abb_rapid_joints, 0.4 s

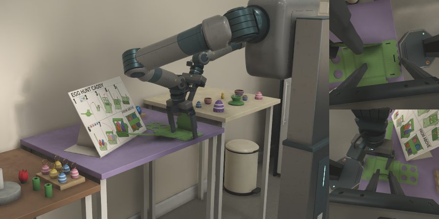R joints 77 34 -105 103 -92 43 -25, 558 -30 130, -1 51 -86, 100 0 -1, 33. L joints 69 24 -107 100 -111 58 -9, 502 28 20, -4 -21 -98, -100 1 4, 128. Torso joints 843. Base. Camera -778 1526 661, 66 -70 -26, -73 -69 0
T_ROB_R: MoveAbsJ [77.3,34.2,-104.6,102.9,-92.2,43.0,-25.0], vmax, fine, tool0;
T_ROB_R: g_MoveTo 32.6;
T_ROB_L: MoveAbsJ [68.7,24.4,-106.7,100.4,-111.3,58.2,-8.8], vmax, fine, tool0;
T_ROB_L: g_MoveTo 128.0;
Set_torso [843.4];
Set_base [0.0,0.0,0.0];

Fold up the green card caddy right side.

T_ROB_R: MoveAbsJ [77.5,32.9,-103.2,96.8,-80.6,46.7,-33.4], vmax, fine, tool0;
T_ROB_R: g_MoveTo 23.6;
T_ROB_L: MoveAbsJ [67.0,27.5,-106.0,105.3,-120.8,55.3,-3.2], vmax, fine, tool0;
Set_base [0.0,-0.1,0.0];
